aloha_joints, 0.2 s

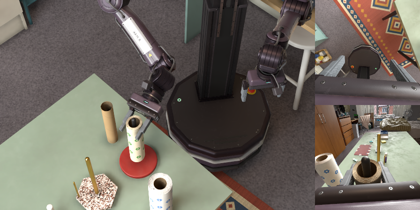R joints 1 53 -48 96 65 -44 45, 503 -453 999, 74 -62 -26, -64 -77 0, 51. L joints 15 -7 -33 97 5 -114 29, 441 -4 1019, 0 0 -100, 0 -100 0, 110. Torso joints 879. Camera 1376 -456 2479, -54 6 -84, 14 99 -2
[0.264, -0.128, -0.576, 1.698, 0.091, -1.992, 0.505, 1.00, 0.017, 0.918, -0.833, 1.680, 1.137, -0.771, 0.794, 0.47, 0.879]

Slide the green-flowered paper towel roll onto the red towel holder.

[0.262, -0.127, -0.576, 1.697, 0.091, -1.989, 0.505, 1.00, 0.020, 0.873, -0.847, 1.603, 1.119, -0.728, 0.831, 0.46, 0.880]
